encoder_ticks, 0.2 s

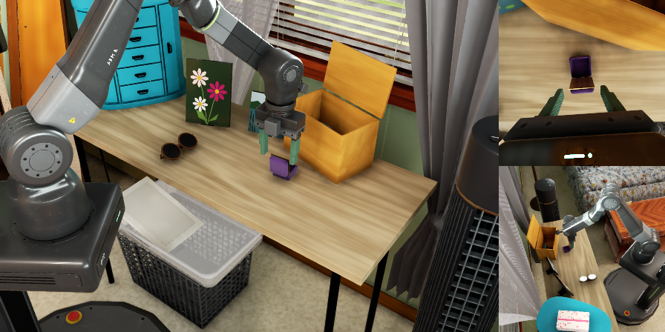R joints -35 49 84 0 47 -24, 526 248 83, 0 0 -100, 86 -51 0, 71. Torso joints 445. Camera 497 -794 813, -3 80 -59, 100 4 0
1648,2603,3000,2048,2588,1772,71,445

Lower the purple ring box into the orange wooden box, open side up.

1648,2624,3003,2048,2564,1772,71,446
